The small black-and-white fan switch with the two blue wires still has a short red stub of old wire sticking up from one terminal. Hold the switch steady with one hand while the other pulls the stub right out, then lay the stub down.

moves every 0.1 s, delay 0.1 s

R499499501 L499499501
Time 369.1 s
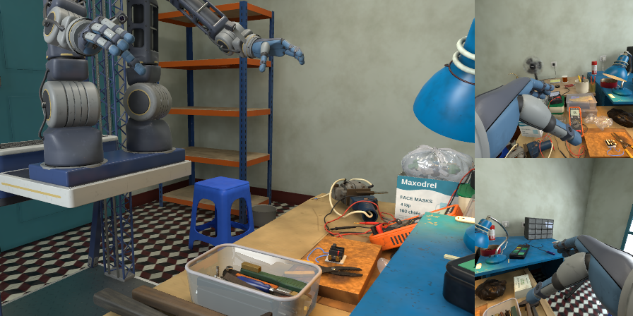C510 R459487413579558478503461408081t513490603i518589604m503590605r489590602e392419501 L528482508518564425406533506081t513510603i518411604m503411605r489410602e430419559

Rm500499500
Ri498500500m500484499r500491501
Ri496500500m500463488r500464495
Ri496500500m501453468r502446473
Ri497500500m502464463r502456456
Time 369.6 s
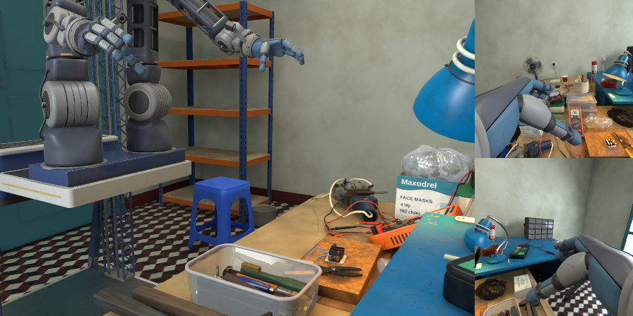C510 R459487414579558478503461408073t513490603i515589604m503562599r489566601e392419501 L528482508518564425406533506081t513510603i518411604m503411605r489410602e430419559

Rm501484473r502480460
Rm501496488r501497478
Rm500498494
Rm500499496r500500497
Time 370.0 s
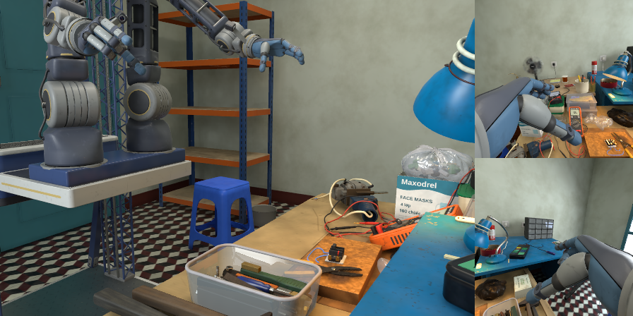C510 R459487414579558478503461408061t513490603i513589604m505537566r492534557e392419501 L528482508518564425406533506081t513510603i518411604m503411605r489410602e430419559

Rm500500497r500500499 Lm500501500
Li498500500m500516499r500509501
Li496500500m500537488r500536496
Li496500500m501547468r502554473
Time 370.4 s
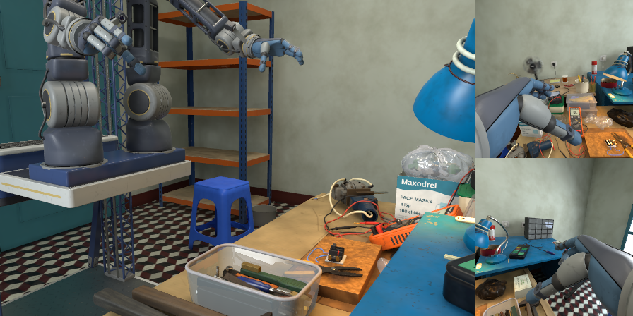C510 R459487414579558478503461408061t513489603i513589604m505537563r492534556e392419501 L528482508518564425406533506081t513510603i517411604m503420605r489415603e430419559

Li497500500m502536463r502544457
Lm501516473r502521462
Lm501504488r501504480
Lm500502494r501501493
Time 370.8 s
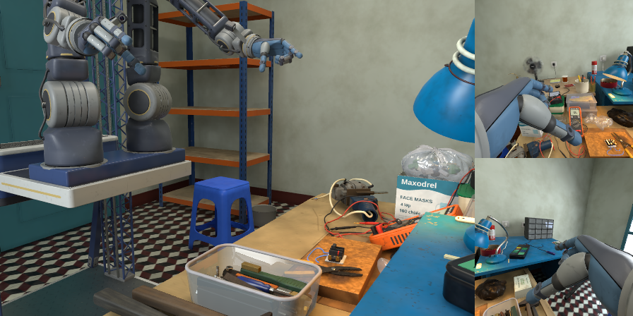C510 R459487414579558478503461408061t513489603i513589604m505537563r492534556e392419501 L528482508518564425406533506061t513510603i513411604m505463568r491467562e430419559

Rt500501500i500499500 Lt500499500i500501500m500500496r500500495
R504501500t500508501i499491500 L501502497t500488501i500511501m500500497
R510505499501499500500t500512496i500487494 L503507493500501501500t500486501i500514501r500499498
R520511498502498500500t500515490i500485488 L507516486499503502500t500486501i500515501
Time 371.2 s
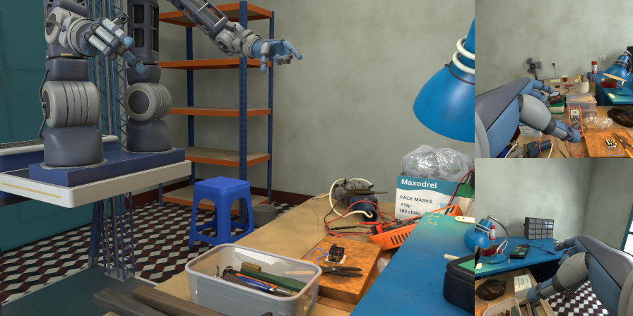C510 R460487413579558478503461408053t513494604i513583604m505537563r492534556e392419500 L529483507518564425406533506051t513504604i513418605m505463563r492467556e430419559

R531518498503497500500t500513487i500489488 L510523478498504503500t500494500i500502500
R539524499504497500500t500511490i500490493 L513530472498505504500t500488500i500513500m500500499r500500499
R541528501504497500500t501511495i501490498 L514533470499505504500t500495500i500504500m500500499r499500500
R541531505505496501500t501510498i501491499 L515535469499505504500t501485499i501515499m500500499r500500499
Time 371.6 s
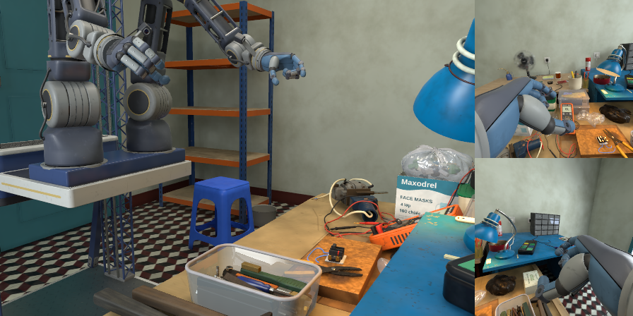C510 R474496413579559484507466406028t513511592i513566592m505537563r492534556e402420491 L533494497509563423405528512031t513491605i513431606m505463562r492466555e444420554

R538534509505496501500t501512499i501488499 L515535469498505504500t500501500i500498500m500500501r500500501
R537535510504496500500i501494500 L514535469498506504500m500500501
R537535510504496500500i501495500 L513535469498506504500
R538534508505496500500t500504500i500497500 L513536468498506505500
